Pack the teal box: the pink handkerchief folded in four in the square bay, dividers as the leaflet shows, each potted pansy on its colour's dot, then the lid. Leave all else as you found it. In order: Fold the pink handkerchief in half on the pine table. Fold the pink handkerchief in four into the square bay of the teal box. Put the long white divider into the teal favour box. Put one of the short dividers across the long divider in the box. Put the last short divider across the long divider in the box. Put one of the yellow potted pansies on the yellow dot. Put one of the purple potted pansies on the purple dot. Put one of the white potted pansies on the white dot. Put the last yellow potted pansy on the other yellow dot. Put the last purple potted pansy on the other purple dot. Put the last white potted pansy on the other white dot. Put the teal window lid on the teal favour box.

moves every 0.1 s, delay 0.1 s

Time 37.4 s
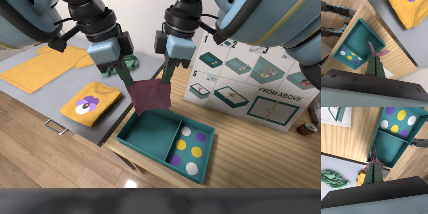C553 R502557314482598499508500400003e581527292 L476556312517598501492500600002e397524287 E500553

R514500504500516500500e514495495 L514500519500516500500
R513500504500515500500 L514500519500515500500
R513500505499515500500 L515499518500515500500
R513499505499515500500 L516500518501515500500
R512500504500515500500 L516501518501515500500
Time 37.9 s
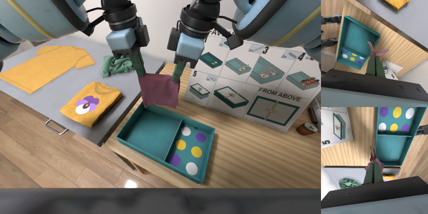C553 R509557316482598504479500402003e588526290 L484556322517598495521501598002e409525292 E500553

R510506503500514499500 L514506515500514500500e522500506
R508514501500513499500 L512513511500512500500e517502504
R502524494500508500500 L504523501501508500500
R495529487 L496529490
R490526480 L489527481
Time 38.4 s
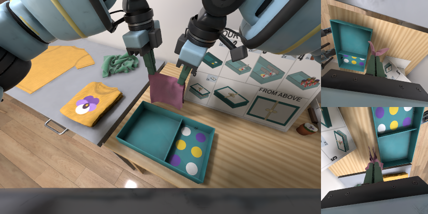C553 R514562316484598508457500410003e593528288 L490562328516598492543501590002e418527294 E500553

R488520475 L486520475
R487517472e496504502 L485516472
R487518471 L486516472
R487518472 L486517473
R487519473 L486519474e477509491
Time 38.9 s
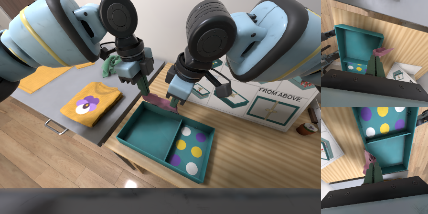C553 R507574303484598508457500410003e592533289 L484574315516598492544500590002e405535291 E500553

R488520474 L486520474e480508491
R489522475 L486522475e482510491
R489524476 L487523477
R490525477 L488525478
R490526479 L489526480
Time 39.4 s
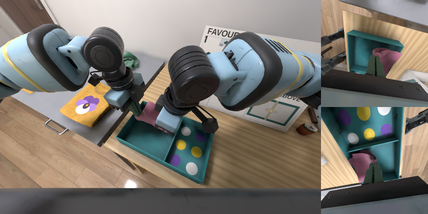C553 R500587288483598508457500410003e585540292 L476586300516598492544500590002e393542286 E500553

R492526481 L490525482
R493525484 L491524485
R494523487 L493522487
R495519490e492508501 L494519490
R497515492 L495515493
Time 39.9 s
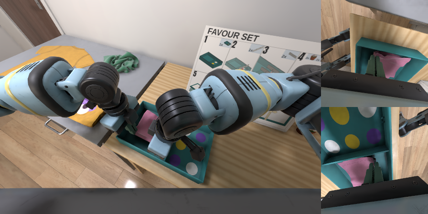C553 R496599280483598508457500410003e580547293 L472598292516598491544501590002e388548282 E500553

R499508496 L497508496
hold
L499500501
hold
R500500500500500500500
hold
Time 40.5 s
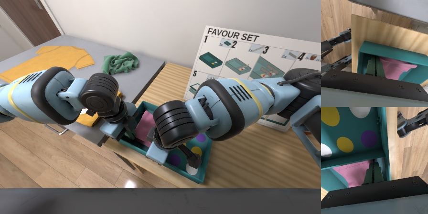C553 R495602278483598508457500410003e579548293 L471602290516598491544501590002e387550281 E500553

hold
hold
R500501500500500499517 L499500501501499501518
hold
L500500500500500500500
hold
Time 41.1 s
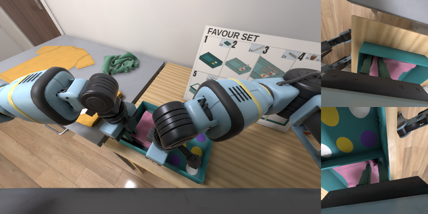C553 R495603278483598508457500410020e578548293 L471603290515599492543500590020e387550281 E500553

R500499500 L500499500
R500496498499500500500 L499495498
R500492496 L499491496
R499486497 L499485496
R499479498 L499479498
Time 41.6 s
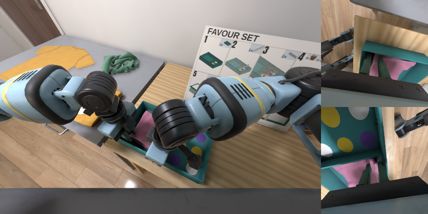C553 R495600277483598508457500410020e578547293 L471600289516598492544500590020e387549281 E500553

R500474500 L500473501
R501471503 L501470503
R503469506 L503470505
R504471507 L504471507
R503477506 L503477506
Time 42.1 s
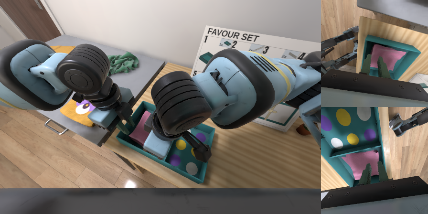C553 R495585278483598508457500410020e578539294 L471585290516598492543500590020e387542282 E500553

R502484505 L502484504e502489502
R501492503 L501492502e501492501
L501497501
hold
R500500500
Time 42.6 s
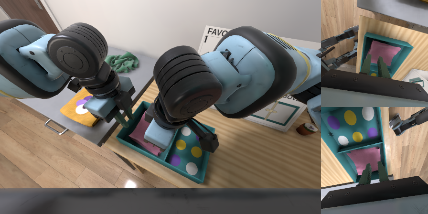C553 R496579280483598508457500410020e579535293 L472579292516598492543500590020e389538283 E500553

R501500500500500500516 L499500500
R506500501500502499500 L495499501
R513501502500504499500 L489498502
R524501504499506500500e526498492 L479496503
R535502505499508500500 L470495504
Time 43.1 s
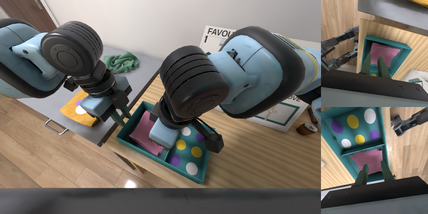C553 R500580281485598508453500412036e582535293 L469578292516598492544500590020e387538282 E500553

R544502507499511500500 L462493504
R551503508498513499500 L455492505
R553502508498514499500 L452491506
R554502508498514499500 L451491506
R554502507498513499500 L451491506
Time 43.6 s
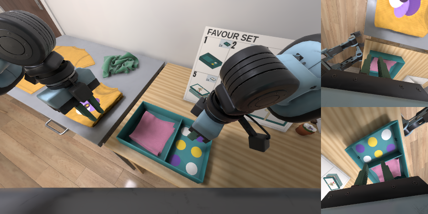C553 R526581285487599509434498425036e607538281 L446574295516598492543500590020e372538269 E500553

R554503505498513499500 L451491506
R554503503498514499500e543498453 L451491506500500501500
R554502503499514499500 L451491506e484495472
R554502502499514499500 L456492505
R554502500498514499500 L463493504
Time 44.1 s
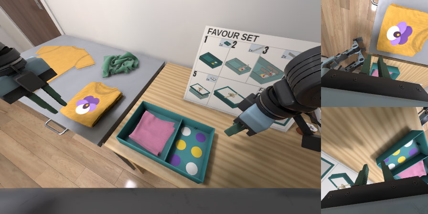C553 R556582287490599509417496444036e630537257 L419569299516598492543500590020e360536252 E500553

R555502500498514499500 L473495503
R554502500498513499500 L482497503
R554503499498513499500 L490498502
R554503497499514499500
R554502496499514499500 L500500500
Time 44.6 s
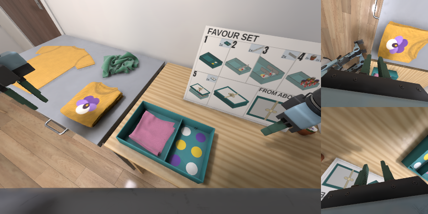C553 R585583286493600507406496467036e642537229 L408567300516598492543500590020e357536245 E500553

R554502496498514499500
R554502499498514499500
R555502502498514499500
R554502506499514499500
R552502511499515499500e501502497
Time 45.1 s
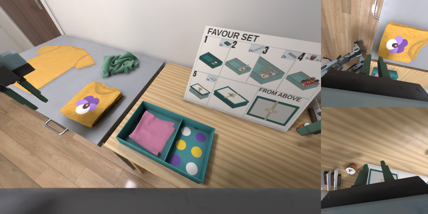C553 R615584285496600505400496493036e643535211 L408567300516598492543500590020e357536245 E500553

R550502517498515499500e501504509
R548502523498514499500
R546502529498514499500
R543501532499514499500
R542501535499514499500
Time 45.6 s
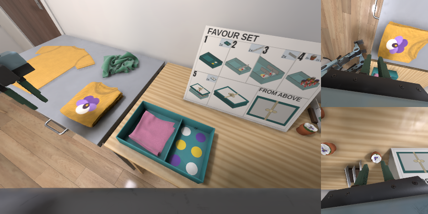C553 R642585296497600502402497521036e643537216 L408567300516598492543500590020e357536245 E500553

R541501536498513499500
R537502534498512498500
R532503530499511498500e489500540
R521507521500508499500
R510510512
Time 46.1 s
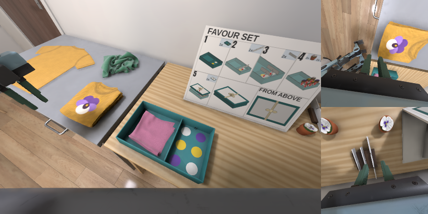C553 R662587312499600500409499542036e639539238 L408567300515598492543500590020e357536245 E500553

R503509505500501499500
hold
hold
hold
hold
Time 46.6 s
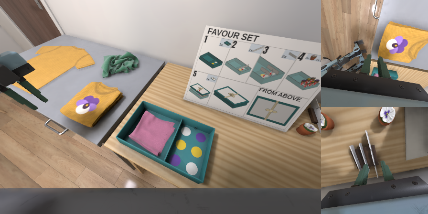C553 R664590314500600500410500544036e638539242 L408567300516598492543500590020e357536245 E500553

R500504499501500500482
R500509497
R500514496500501499500
R500517496
R501518497
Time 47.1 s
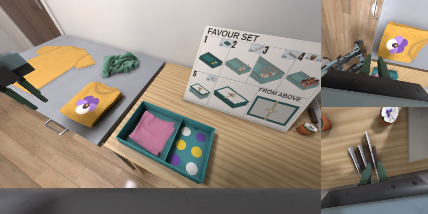C553 R664595313501600500411500545018e639541240 L408567300516598492543500590020e357536245 E500553

R501517498
R500515499
R500512500
hold
hold
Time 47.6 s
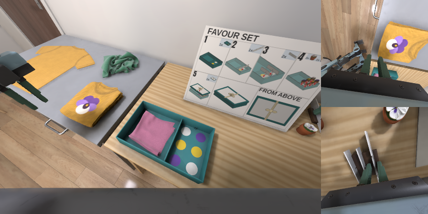C553 R664602312501600500411500545018e639542239 L408567300516598492543500590020e357536245 E500553

hold
hold
hold
R500501500500500500482
hold
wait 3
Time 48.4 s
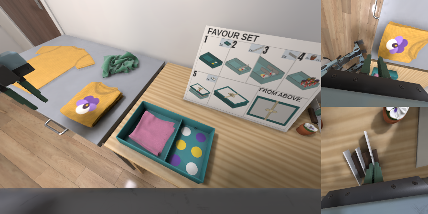C553 R664602312501600500411500545002e639542239 L408567300516598492543500590020e357536245 E500553

hold
R499493500
R499484500
R500475500
R499469498
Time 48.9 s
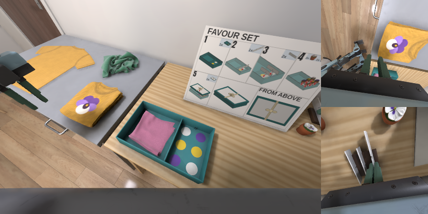C553 R664599312501600500411500545002e639542239 L408567300516598492543500590020e357536245 E500553

R490468491
R479472483
R468483475
R460494470
R457500468
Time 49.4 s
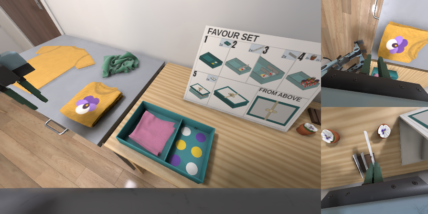C553 R655585306501600501411501545002e641538230 L408567300516598492543500590020e357536245 E500553

R456501467
R457501467
R456501467
R456501467e501499476
R456501468e500501480
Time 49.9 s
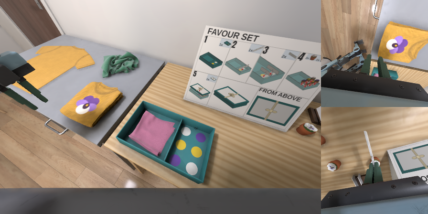C553 R632584288501600501411501545002e643536212 L408567300516598492543500590020e357536245 E500553

R456501469
R455501472499500501500
R451501482
R448501495
R449501510
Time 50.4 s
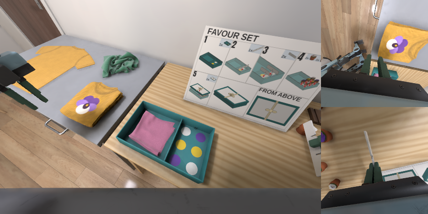C553 R607584274501600501411501545002e643536206 L408567300516598492543500590020e357536245 E500553

R452501520
R451500523
R450500522e487504562
R450500517
R448499512500499501500
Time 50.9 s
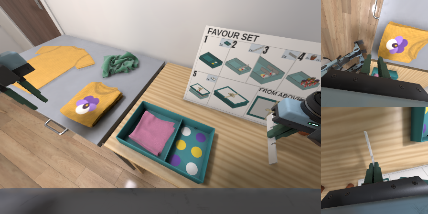C553 R580584283501600500411500545002e640538235 L408567300515599492543500590020e357536245 E500553

R447500507
R447500502
R447500497500500500500
R447500494e461499546
R448500491e460496541
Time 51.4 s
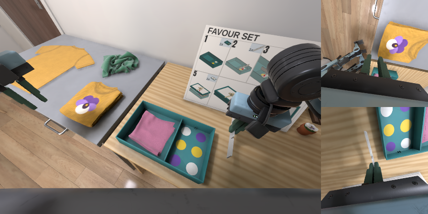C553 R552584286500600500410500544002e625539265 L408566300515599492543500590020e357536245 E500553

R449500488
R454501487
R461502489
R474506493
R487510496
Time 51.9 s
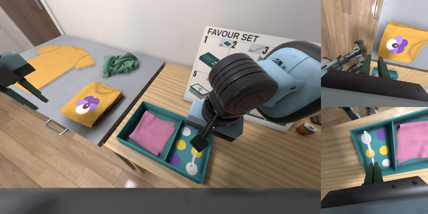C553 R526585281500600500410500544002e602539284 L408567300515598492543500590020e357536245 E500553

R496507498
hold
R500500500
L499500500
hold
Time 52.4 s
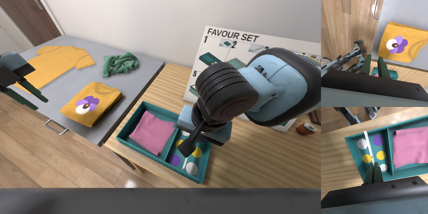C553 R522588280500600500410500544002e599541286 L408567300516598492543500590020e357536245 E500553

hold
hold
R501501500501500499500
R503502501504500498500
R503503501505500498500
R501505501
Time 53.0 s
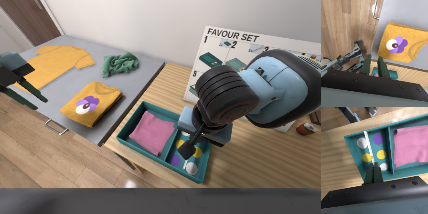C553 R523588280502600504410500544002e598541286 L408567300516598492543500590020e357536245 E500553

R500506500
R499506499
R499505498
R499505498
R500505499
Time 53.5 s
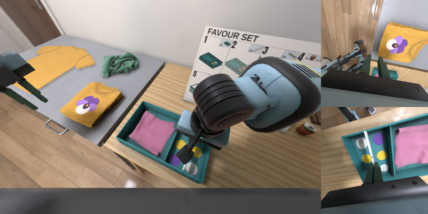C553 R523591280502600505410500544002e598542286 L408567300516598492543500590020e357536245 E500553

R500506500499500500500
R500506500498500500500
R501506501498500501500
R501505501498500501500
R500505501498500501500
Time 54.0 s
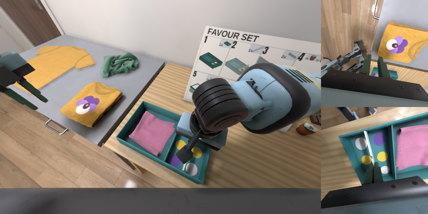C553 R523595280501600502410500544002e599545286 L408567300516598492543500590020e357536245 E500553

R500506501498500501500
R500506500498500501500
R500505500
R500505500
R500506500
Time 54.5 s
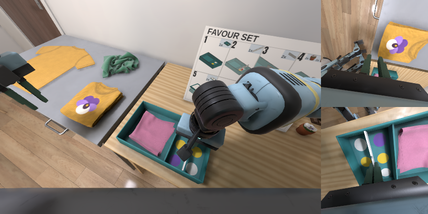C553 R523598280500600500410500544002e600547285 L408567300516598492543500590020e357536245 E500553

R500506500
R500506500
R500505500
R500505500
R500506500
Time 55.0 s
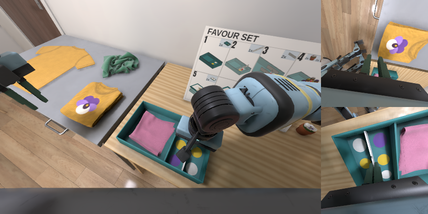C553 R523601280500600500410500544002e600549285 L408567300516598492543500590020e357536245 E500553

R500506500e501500500
R500506500
R500505501
R500500500
hold
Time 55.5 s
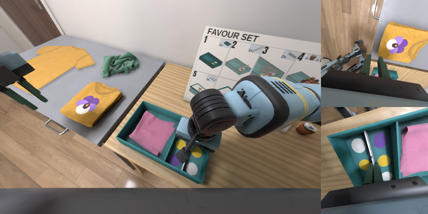C553 R523603280500600500410500544002e600549285 L408567300516598492543500590020e357536245 E500553

hold
hold
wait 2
R500500500500500500516
hold
hold
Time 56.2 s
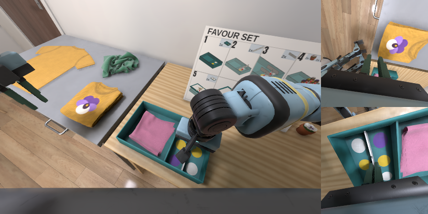C553 R523603280500600500410500544010e600549285 L408567300516598492543500590020e357536245 E500553

hold
hold
R500495500
R500487500
R500477500
R501470500500500500518
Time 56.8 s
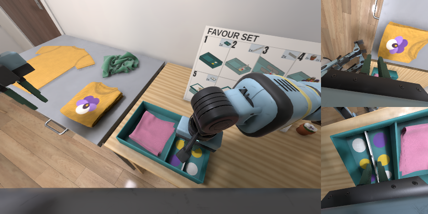C553 R523600280500600500410500544018e600548285 L408567300516598492543500590020e357536245 E500553

R513473503
R530480508
R543489511
R549496513
R551499512e545496460
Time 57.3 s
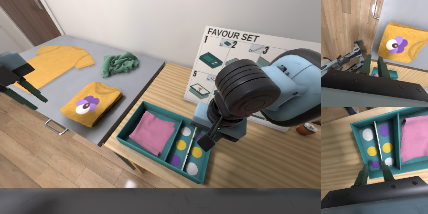C553 R534588283500600500410500544036e611541278 L408567300516598492543500590020e357536245 E500553

R551499511
R552499509
R553500506500500500500
R553499504
R552499502
